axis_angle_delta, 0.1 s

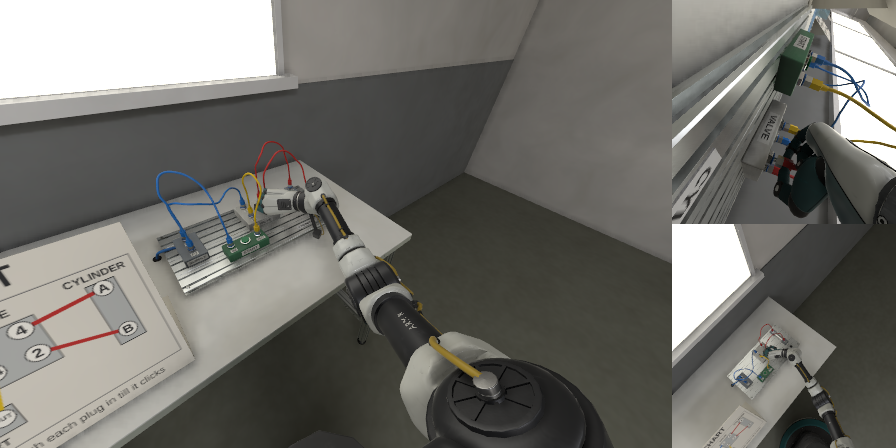R 752 -359 70, 94 -10 -32, 13 99 7, 1, tips 17 36 105, 18 59 107, 7 45 62, -10 43 56, -22 41 51. Base. Head -41 36. Camera 111 -61 565, 55 -53 -65, -65 -76 7

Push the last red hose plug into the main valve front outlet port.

position: -0.2 -0.2 -1.4; rotation: -0.29 0.96 -0.04 0.5; gripper: 0.0; thumb: 0.5 2.1 -1.2; index: 0.5 -2.3 -1.7; middle: 0.0 -0.1 0.1; ring: 0.0 0.0 0.0; little: 0.1 -0.1 0.1
base: 0.0 0.0 0.0
